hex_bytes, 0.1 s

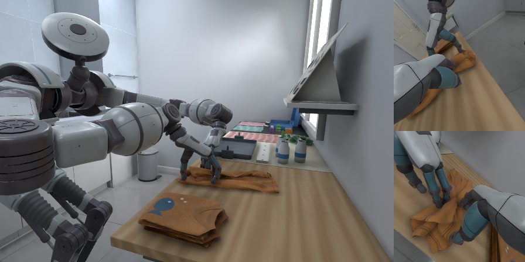R 12 325 782, 1 100 0, 99 -1 -14, 90, tips 21 3 153, 30 113 154, 6 113 154. L 62 336 938, -1 100 -5, 28 5 96, 47, tips 26 -82 138, 32 -148 145, 6 -152 151. Base. Camera 358, 0 19 98, 100 -1 0

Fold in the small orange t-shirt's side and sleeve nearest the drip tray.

8018028278008008003E58008008008008008008008008008048068017C67FD8009AB800800800800800800800800800800800800
